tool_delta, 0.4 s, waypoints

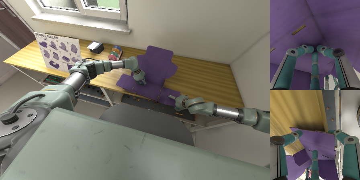R 307 628 283, 1 86 51, -88 26 -41, 74, tips 0 -45 146, 39 23 147, -38 22 147. L 71 642 454, 38 93 -3, 40 -13 91, 11, tips 0 14 147, 11 -6 144, -12 -7 147. Base. Head 15 59. Camera 660, 0 86 51, 100 0 0

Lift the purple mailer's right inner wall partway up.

R459479464508503513501t500500501i500500500m500500500 L508494512501501500527t500500500i537483509m500500500 B500500500 E499500
